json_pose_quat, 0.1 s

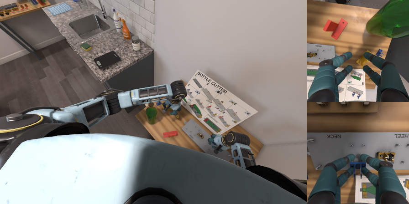R 260 -371 60, 0 0 -100, 58 81 0, 11, tips 19 -14 131, 19 13 131, -19 15 131, -19 -16 132. L 383 -40 199, 1 1 -100, 51 86 1, 26, tips 18 21 131, 19 -21 131, -19 -21 131, -19 20 131. Base. Camera 114 12 804, 44 10 -89, 22 -98 0
{"right": {"position": [0.260, -0.371, 0.060], "rotation": [0.000, -0.307, -0.952, 0.001], "gripper": 0.011, "thumb": [0.019, -0.014, 0.131], "index": [0.019, 0.013, 0.131], "middle": [-0.019, 0.015, 0.131], "ring": [-0.019, -0.016, 0.132]}, "left": {"position": [0.383, -0.040, 0.199], "rotation": [0.003, 0.262, 0.965, 0.004], "gripper": 0.026, "thumb": [0.018, 0.021, 0.131], "index": [0.019, -0.021, 0.131], "middle": [-0.019, -0.021, 0.131], "ring": [-0.019, 0.020, 0.131]}, "base": [0.000, 0.000, 0.000]}

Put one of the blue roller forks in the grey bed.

{"right": {"position": [0.258, -0.371, 0.058], "rotation": [-0.009, -0.311, -0.950, 0.000], "thumb": [0.019, -0.014, 0.132], "index": [0.019, 0.014, 0.131], "middle": [-0.019, 0.005, 0.127], "ring": [-0.019, -0.005, 0.128]}, "left": {"thumb": [0.018, 0.021, 0.132], "middle": [-0.019, -0.022, 0.131], "ring": [-0.019, 0.021, 0.131]}}
